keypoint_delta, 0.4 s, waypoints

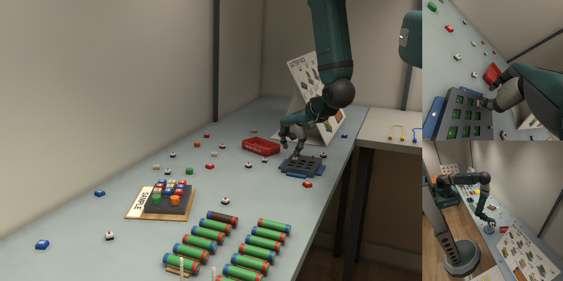R 230 375 1077, 3 97 24, -63 -17 76, 14, tips 16 26 125, 15 66 125, 6 43 74. Base. Camera 426, 0 31 95, 100 -1 0

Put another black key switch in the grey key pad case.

R490489501507499499498499504t499499500i500502500m500500500 B500500500
